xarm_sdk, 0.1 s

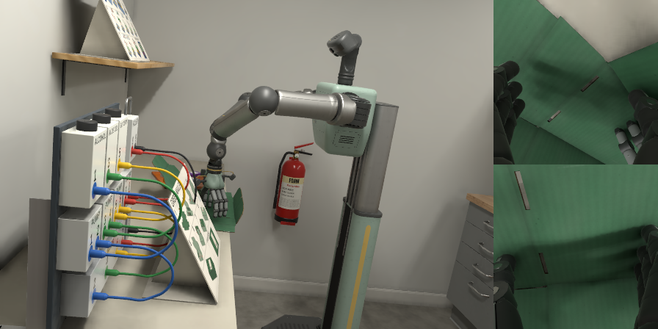R 541 -68 867, 1 1 -100, 3 100 1, 126, tips 0 -76 145, 23 75 147, 0 74 147, -23 74 147. L 543 124 892, 0 0 -100, 60 -80 -1, 116, tips 0 68 145, 23 -66 147, 0 -66 147, -23 -66 147. Base. Camera 579 1816 1451, -9 -97 -21, -99 6 13
right.set_servo_cartesian([541.0, -67.7, 867.0, 179.6, 0.7, 178.1])
right.set_gripper_position(850)
right.move_thumb(0.0, -75.9, 144.8)
right.move_index(23.0, 74.5, 146.5)
right.move_middle(0.0, 74.2, 146.7)
right.move_ring(-23.0, 74.2, 146.9)
left.set_servo_cartesian([543.1, 124.4, 891.7, -179.6, 0.0, 37.2])
left.set_gripper_position(781)
left.move_thumb(0.0, 67.7, 144.6)
left.move_index(23.0, -65.6, 146.6)
left.move_middle(0.0, -65.8, 146.9)
left.move_ring(-23.0, -65.5, 147.1)
base.move(0.0, 0.0, 0.0)

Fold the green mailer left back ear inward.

right.set_servo_cartesian([534.9, -70.3, 854.0, 179.6, 0.1, 177.9])
right.set_gripper_position(791)
right.move_thumb(0.0, -66.3, 148.5)
right.move_index(23.0, 67.0, 149.4)
right.move_middle(0.0, 69.6, 148.6)
right.move_ring(-23.0, 70.8, 147.5)
left.set_servo_cartesian([544.1, 124.5, 891.4, -179.6, 0.0, 37.3])
left.set_gripper_position(791)
left.move_thumb(0.0, 68.8, 144.3)
left.move_index(23.0, -65.7, 146.6)
left.move_middle(0.0, -65.5, 146.9)
left.move_ring(-23.0, -65.7, 147.1)
